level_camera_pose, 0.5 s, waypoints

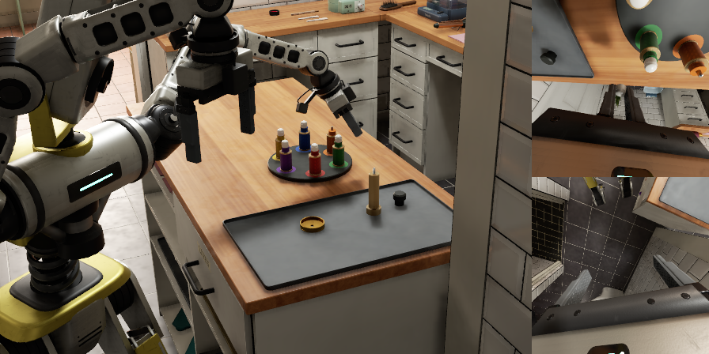R -85 416 1002, 0 100 0, 60 0 80, 110. L 190 725 1767, 50 86 3, -7 1 100, 17. Base. Camera 848, -2 43 90, 100 5 0
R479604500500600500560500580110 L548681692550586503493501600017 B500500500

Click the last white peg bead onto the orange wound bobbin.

L535681716546586520461500592000
